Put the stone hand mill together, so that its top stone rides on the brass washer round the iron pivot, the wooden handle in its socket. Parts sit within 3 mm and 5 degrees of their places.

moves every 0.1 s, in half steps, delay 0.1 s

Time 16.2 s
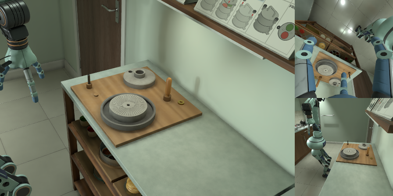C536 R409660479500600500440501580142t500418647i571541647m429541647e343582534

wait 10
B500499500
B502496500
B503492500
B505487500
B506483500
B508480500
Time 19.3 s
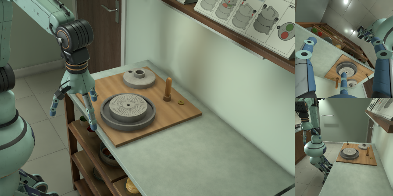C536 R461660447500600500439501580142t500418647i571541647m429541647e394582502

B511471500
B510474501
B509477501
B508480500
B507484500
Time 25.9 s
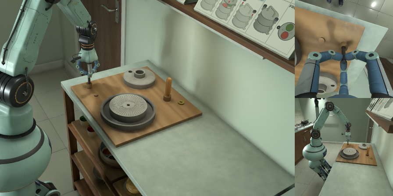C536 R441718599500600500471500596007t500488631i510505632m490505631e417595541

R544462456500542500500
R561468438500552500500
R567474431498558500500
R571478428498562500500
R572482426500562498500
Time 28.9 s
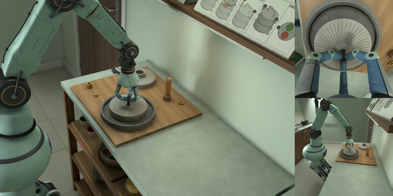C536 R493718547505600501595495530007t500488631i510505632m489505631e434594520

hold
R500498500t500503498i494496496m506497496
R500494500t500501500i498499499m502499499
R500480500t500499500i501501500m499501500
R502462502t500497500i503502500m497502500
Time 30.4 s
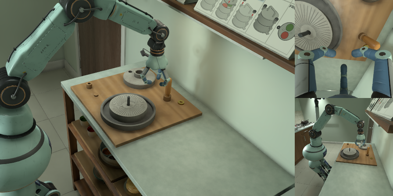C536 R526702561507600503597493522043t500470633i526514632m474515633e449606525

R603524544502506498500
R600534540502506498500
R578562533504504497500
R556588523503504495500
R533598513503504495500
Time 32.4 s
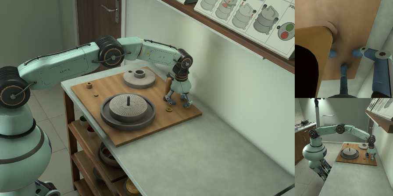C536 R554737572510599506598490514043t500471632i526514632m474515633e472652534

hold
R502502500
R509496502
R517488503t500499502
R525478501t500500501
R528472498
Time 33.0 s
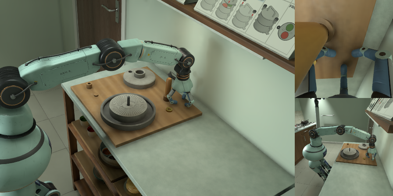C536 R557736572509599506598490514043t500470633i526514632m474515633e473655533

R522466487t500500499
R516456470t500500499
R507452456498490500500
R488470451496470503500
R472484455495456503500
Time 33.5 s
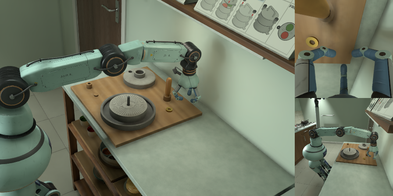C536 R561725565509599505597490520043t500470633i526514632m474515633e475659530

R458494456492446502500
R448504456493438504500
R441514461493434504500
R439522472493432506500
R443528493495436505500
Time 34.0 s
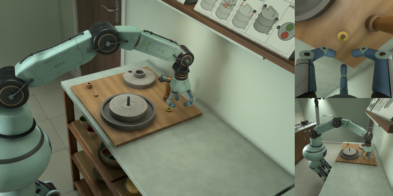C536 R548726554505600503572495569043t500470633i526514632m474515633e469634525

R453534512495442505500
R472528520497456505500
R485518517497472505500
R494508509498486502500
R499504504500494500500
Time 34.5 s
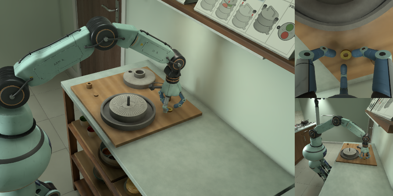C536 R539733557500600500538500592043t500470633i526514632m474515633e467631528

hold
R500500502
hold
hold
R505506505
R508514511
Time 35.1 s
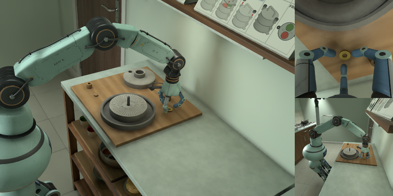C536 R539733557500600500537500593043t500470633i526514632m474515633e467631528

R506520509
R503520504
R500514500
hold
hold
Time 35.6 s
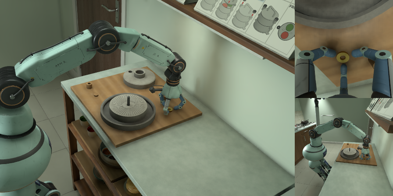C536 R540737559500600500537500593043t500470633i526514632m474515633e468635529

hold
R500500498t500506500i496498501m505498500
hold
Ri496498500m505497500
R502500502t500503500i495498500m504497500
Rt500503500i495498500m504497500
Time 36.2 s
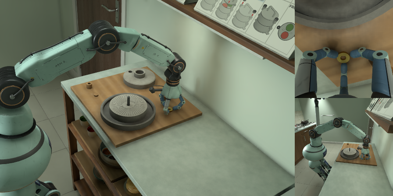C536 R540737558500600500537500593033t500476633i522512633m479512633e468635529

R500500500i495498500m505497500
Rt500498500i495497500m500500499
Rt500500499i498499498m502499498
Rt500503498i496497497m505497497
R500498500i497498497
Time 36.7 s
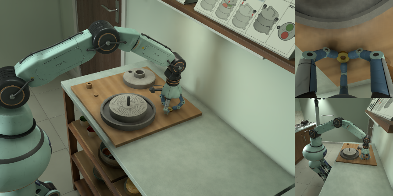C536 R540737558500600500537500593027t500476632i517510633m481511632e468635529

R496486499m504497498
R489470498
R466452493t500503498
R438440486
R419438482500506500500
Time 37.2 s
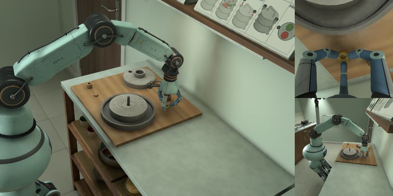C536 R535730557500600500537500593026t500477632i517510632m482510632e465628528

R410442480498512502500t500504498i496497498m505496497
R408448478498520502500i495497497
R406450479500526502500t500505497m506495496
R404454479500528502500
R406456479498528502500
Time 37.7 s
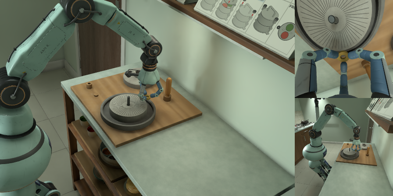C536 R511715552501600501551499586026t500477632i517510632m482510632e447604523

R416466481498526502500
R434478485498520502500
R459496490498512502500t500504498i496497498m504495497
R483510497500506502500i497497498m504496497
R496512501t500503498i498498498m503496497
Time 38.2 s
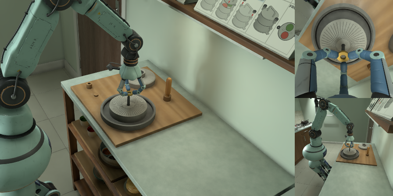C536 R493709548500600500566500575026t500477632i517510632m482510632e432592518

R500506500
Rm503497498
hold
hold
R500508498500500498500
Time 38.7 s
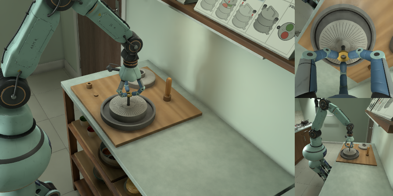C536 R493710548500600501566500575026t500477632i518509632m482509632e432593518

R500516498
R498522500
R500528500
R500538500
R500546500
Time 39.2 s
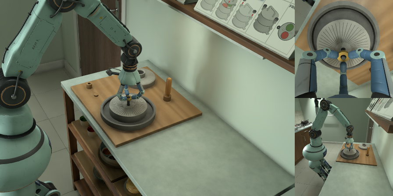C536 R493716548500600500566500575026t500477632i518509632m482509632e434594520

R500540500
R500528500i496497498
R500514500
hold
Rm504499499
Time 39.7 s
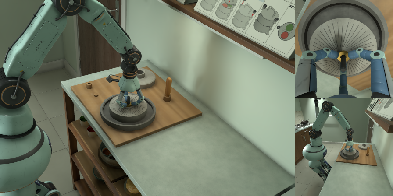C536 R493724548500600500566499575026t500477632i518509632m482508632e439597522

hold
Ri496498498
Rt500501499i498499499m501499499
R500498500t500499500i501501500m499500500
R500484500498502500500t500496500i503502500m497501500
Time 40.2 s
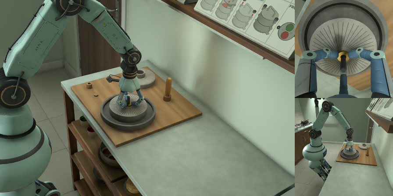C536 R493724548500600500566499575026t500477632i519509632m482509632e439597522

R500466500500504500500t500494500i505503500m495503500
R501436504500508500500t500493500i507505500m492506500
R502414510500514500500t500495501
R504410528500516500500i504504501m495504501
R506420548500516500500
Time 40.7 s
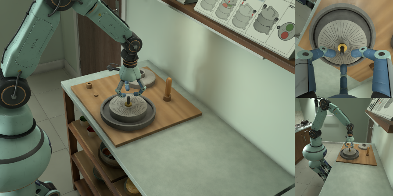C536 R493708549501600500572499569043t500469632i525514632m475514632e432593519

R511454571500516500500
R514492589500516502500
R516516599500516502500
R515524603500518500500
R513524603500518500500
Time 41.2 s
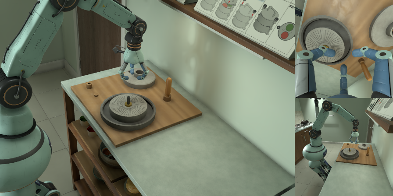C536 R496702571500600500582500558046t500469633i527515633m473515633e433596526

R513524603502518500500
R515526603502516500500
R517526603502516500500
R517524603502516500500
R515524601502516500500
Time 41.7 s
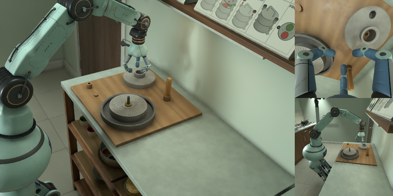C536 R500709599499600500590501543046t500469633i527515633m473515633e442611542

R513528593502516500500
R513530581500514498500
R507530554500510498500
R503526526502506500500
R502512508
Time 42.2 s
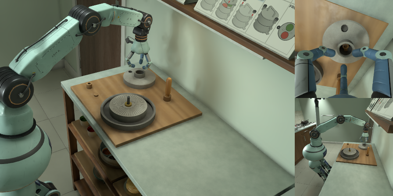C536 R503716620500600499595501532046t500469633i527515633m473515633e447632557

hold
hold
hold
Rt500498502i502501502m498501502
Rt500489509i511506510m489507510
Rt500470515i527516515m473516515
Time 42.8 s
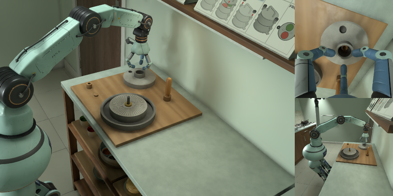C536 R503717620500600500595500532047t500468633i527516633m473515633e447633557

Rt500459512i536521512m464521512
Rt500462504i532518504m468518504
Ri520511499m480511499
hold
Ri503502499m497502499
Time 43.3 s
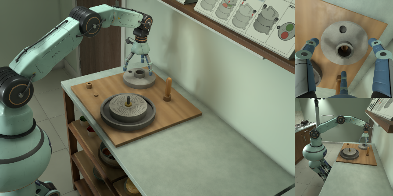C536 R503717620500600500595500532141t500421647i568539648m432539648e447633557

hold
R500502500t500513500i490494499m510494499
R500504500i490494500m510494500
R500506500t500511499i491495499m509495499
R500508502t500506499i491495499m509495499
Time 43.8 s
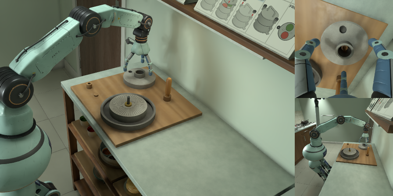C536 R503718620500600500595500532128t500429647i563536647m437536647e447633557

R502512502t500505500i490495500m510495500
R502516502t500505500i490494500m511494500
R500520502t500505500i489494500m511494500
R500520502t500507500i490494500m510494500
R500518500t500508500i490494500m511494500
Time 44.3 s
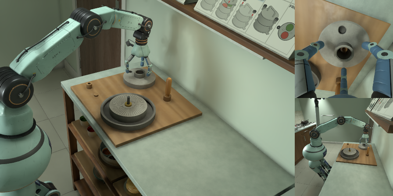C536 R503721620500600500595500532101t500438646i549528647m451528647e448635558

R500514500t500509500i490494500m510494500
R500510500t500509500i496498500m504498500
R500506500t500509500i496498500m504498500
R500504500t500510500m502499500
Rt500504500i491495499m509495499
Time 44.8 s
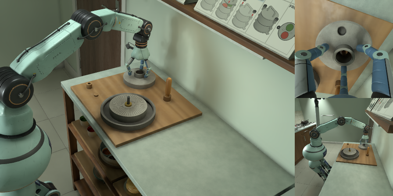C536 R503725620500600500595500532075t500451647i538522647m462522647e448636558

Rt500504500i499499500m501499500
Rt500507499i492495498m507496498
Rt500503500i503502500m497502500
Rt500505500i496498500m503498500
R498500500t500504501m499501501
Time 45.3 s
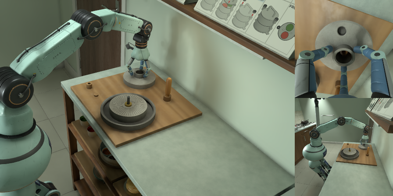C536 R503725620500600500595500532060t500460646i532518646m467519646e448637558

hold
R500500500t500505500i497498500m499501500
Rt500506500i501500501
Rt500506500
Rt500504499i495497499m505497499
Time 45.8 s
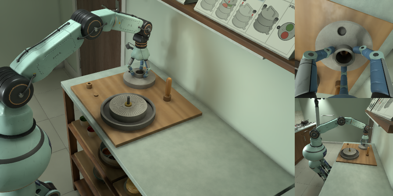C536 R503725621500600500595500532056t500467647i531518647m466520646e448636558

Rt500513495i483490494m517490495
Rt500521491i472484487m527484489
Rt500524490i471483485m529483487
R502492500500498500500
R502482498500492500500i472485486
R499466484500474500500
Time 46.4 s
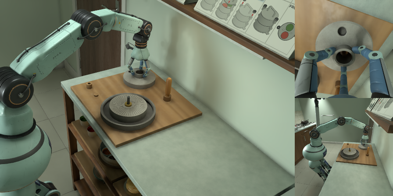C536 R503725621499600500595501533050t500469646i528516646m468517646e448637558

R494448462502450500500
R491440445502434500500i471484485
R489434435500428500500
R488440433500426500500
R488448431500424500500
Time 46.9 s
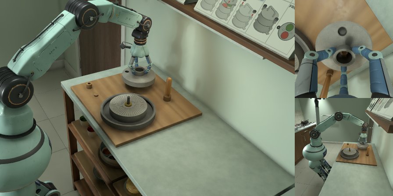C536 R502714608500600500566500576050t500469646i528516646m468518646e445622551

R487456429500424500500
R487458429500424500500
R487458429500426500500
R487460429500426500500
R489460427500426500500
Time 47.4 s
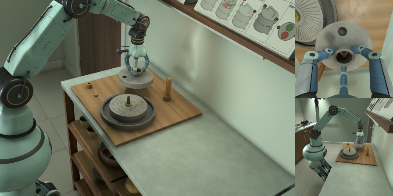C536 R499705590500600501501499600050t500469646i528515646m468518646e440606538

R487460429500426500500
R487460429500426498500
R487462427500424498500
R487466427500424500500
R489468427500426500500
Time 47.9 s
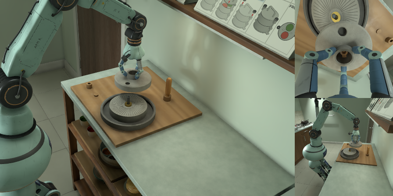C536 R496697570500600501436500577050t500469646i528515646m468518646e432595526

R488470425500426500500
R487474425500424500500
R486488431500428500500
R488504443498436500500
R494514462498454500500
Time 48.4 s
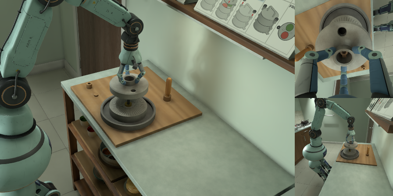C536 R493694551500600501402500520050t500470646i528515646m468518646e425588516

R497514484500476500500
R499508496500492500500
R498498500500498500500
hold
R498490500
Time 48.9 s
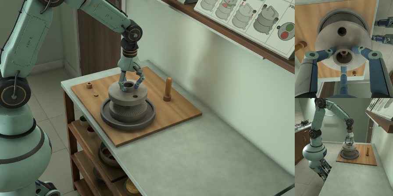C536 R492698547500600500400500503050t500470646i528515646m468518646e426589515

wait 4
R498488498
hold
hold
hold
R504498497502498502500
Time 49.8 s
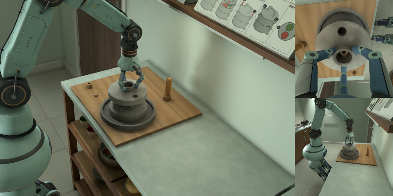C536 R492698547500600500400500503050t500470646i528515646m468518646e426588515

R507506494
R505508495
R502508498500500502500
R500512500
R500518500
